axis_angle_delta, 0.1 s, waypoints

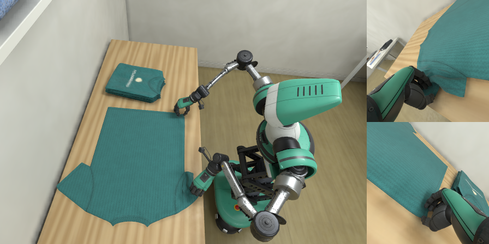R 557 -260 16, 2 0 -100, 100 10 2, 20, tips 15 29 124, 21 64 125, 4 64 125, -12 65 121, -27 67 109. L 476 221 16, 3 2 -100, -70 -71 -3, 19, tips 14 -30 124, 21 -64 125, 4 -64 125, -13 -65 122, -27 -67 110. Base. Camera 662 675 1134, -8 -61 -79, -99 -1 11

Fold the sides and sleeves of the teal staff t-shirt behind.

right position: 0.0 0.0 -0.1; rotation: 0.09 0.99 -0.04 0.2; gripper: 2.0; thumb: 0.0 0.0 0.0; index: 0.0 0.0 0.0; middle: 0.0 0.0 0.1; ring: 0.0 0.0 0.0; little: 0.0 0.0 0.0
left position: 0.0 0.0 -0.4; rotation: 0.17 0.99 -0.03 0.2; gripper: 2.1; thumb: 0.1 0.0 0.0; index: 0.0 0.0 -0.1; middle: 0.0 0.0 -0.1; ring: 0.0 0.0 0.0; little: 0.0 0.0 0.0
